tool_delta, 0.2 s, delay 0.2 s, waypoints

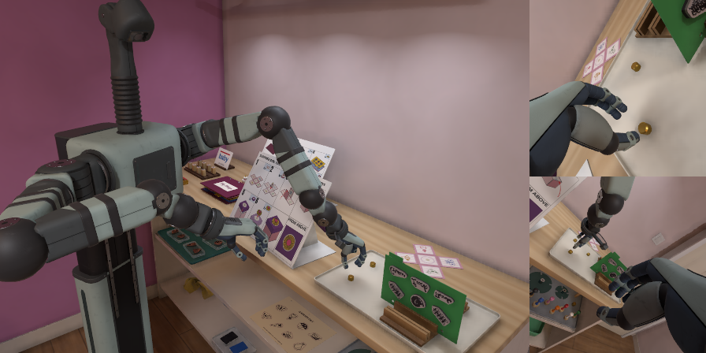R -29 452 753, 32 94 13, 88 -34 34, 25, tips 13 21 104, 18 58 105, 3 58 105, -10 58 102. L 264 631 987, 1 100 0, -93 0 -37, 29, tips 13 -19 104, 20 -60 105, 5 -60 106, -8 -34 56. Base. Camera 690, 0 34 94, 100 0 0

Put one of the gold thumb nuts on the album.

R500501500500500500501t500501500i500501500m500500500r500499500 L500500539501501500501t500500500i500500500m500500500r501500500 B500500500
